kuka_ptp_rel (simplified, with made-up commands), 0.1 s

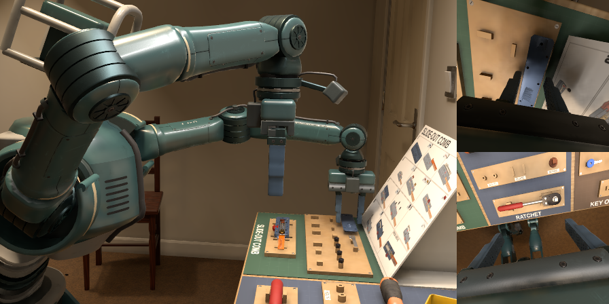R joints 144 39 -117 95 -50 98 -132, 414 -202 251, 0 0 -100, 0 -100 0, 110. L joints 101 34 -111 48 106 -86 -80, 611 343 31, 0 1 -100, 100 -5 0, 41. Torso joints 256. Base. Camera 403 -1007 432, -7 98 -18, 100 8 2

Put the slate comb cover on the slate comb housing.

L: GRIP(0.9)
